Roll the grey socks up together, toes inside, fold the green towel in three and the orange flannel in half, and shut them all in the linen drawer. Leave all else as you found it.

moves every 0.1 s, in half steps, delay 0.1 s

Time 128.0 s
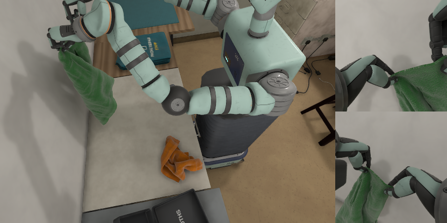C559 R420587382478587456406470486000t512532605i514544606m505538553e487594458 L414589357445582515582549531000t513467603i514455604m506462553e502612322

R495498445499486504500 L517498440499532496500
R494498443500484506500 L516500438499534496500
R495500445500484506500 L517502440498534494500
R494504454500488506500 L514506451499532496500
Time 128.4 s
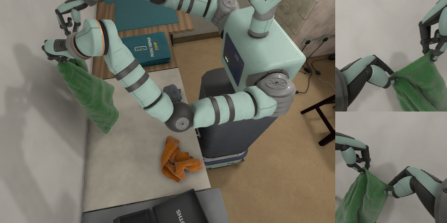C559 R418587370480587455409467476000t512532605i514544606m505538553e485595448 L417589345453584527588546510000t513467603i514455604m506462553e504615310

R494510466499490504500 L511514463499528496500
R496516480499490504500 L508522479499522496500
R496522495499492504500 L506528494499518496500
R495528510499494503500 L502534508499512498500
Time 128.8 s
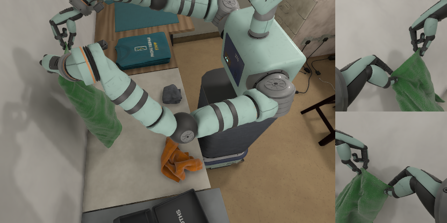C559 R416590361481586453412464468000t512532605i514544606m505538553e484597442 L419593336462586536590544490000t513467603i514455604m506462553e506618303

R494532521 L500540519499508498500
R496536533500498500500 L498544532
R496538541 L497546543
R494540548 L494546548
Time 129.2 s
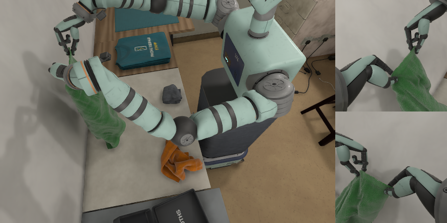C559 R414598365482586452414463466000t512532605i514544606m505538553e483603447 L418603340466586538589542484000t513467603i514455604m506462553e506624304

R495540550 L493548551
R495538550 L493544551
R493536551 L495544550
R493536551 L494540552501502502500
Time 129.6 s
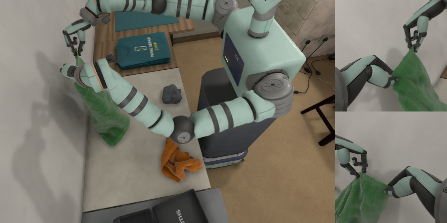C559 R412607376482586452414463466000t512532605i514544606m505538553e483610457 L416614351466586537589542484000t513467603i514455604m506462553e506631308

R494534552 L494538554
R493532557 L492536555501500502500
R491530557 L493532557501500504500
R491526557 L493528559501502504500
